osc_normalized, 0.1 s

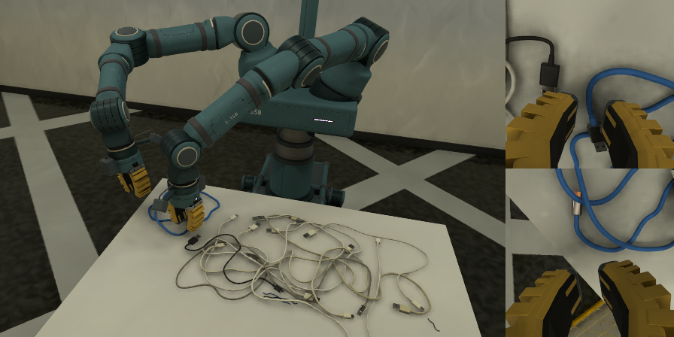R 581 -328 73, 2 21 -98, 45 87 19, 18. L 618 -187 33, 0 0 -100, -37 -93 0, 22. Camera 1243 102 611, -83 -18 -53, -23 97 3

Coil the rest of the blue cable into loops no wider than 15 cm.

[0.000, 0.000, 0.000, 0.000, 0.000, 0.000, 0.64, 0.000, 0.000, -0.022, 0.000, 0.000, 0.042, 0.55]
